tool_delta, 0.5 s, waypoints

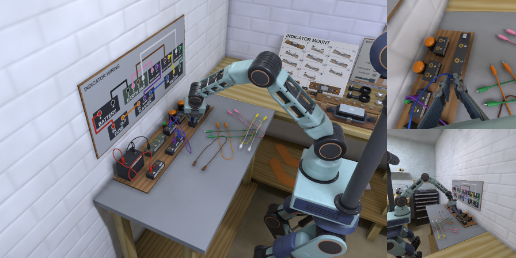R -4 942 1244, -7 86 51, 100 5 6, 11. Base. Camera 1009, 0 63 77, 100 0 0

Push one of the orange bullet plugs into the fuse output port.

R516497414509499567517 B500500500
